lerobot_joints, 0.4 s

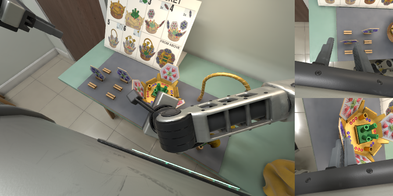R joints 70 9 -107 130 -155 89 38, 288 67 110, 51 33 -79, 86 -14 50, 4. L joints 105 108 -96 121 -82 65 -13, 370 415 257, 52 -24 -82, -42 -91 0, 40. Torso joints 428. Base. Head 19 60. Camera 103 21 504, 47 16 -87, 32 -95 0
{"right_j1.pos": 70.4, "right_j2.pos": 9.1, "right_j3.pos": -107.2, "right_j4.pos": 129.6, "right_j5.pos": -155.4, "right_j6.pos": 88.8, "right_j7.pos": 38.0, "right_grip.pos": 4, "left_j1.pos": 105.3, "left_j2.pos": 107.9, "left_j3.pos": -96.3, "left_j4.pos": 120.8, "left_j5.pos": -82.2, "left_j6.pos": 65.1, "left_j7.pos": -13.0, "left_grip.pos": 37, "t1.pos": 428.1, "forward.pos": 0.0, "left.pos": 0.0, "turn_left.pos": 0.0, "pan.pos": 18.9, "tilt.pos": 60.2}

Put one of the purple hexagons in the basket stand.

{"right_j1.pos": 70.4, "right_j2.pos": 9.1, "right_j3.pos": -107.2, "right_j4.pos": 129.6, "right_j5.pos": -155.4, "right_j6.pos": 88.6, "right_j7.pos": 38.0, "right_grip.pos": 0, "left_j1.pos": 105.3, "left_j2.pos": 107.9, "left_j3.pos": -96.3, "left_j4.pos": 120.8, "left_j5.pos": -82.2, "left_j6.pos": 65.1, "left_j7.pos": -13.0, "left_grip.pos": 37, "t1.pos": 428.1, "forward.pos": -0.2, "left.pos": 0.0, "turn_left.pos": 0.0, "pan.pos": 18.9, "tilt.pos": 60.1}
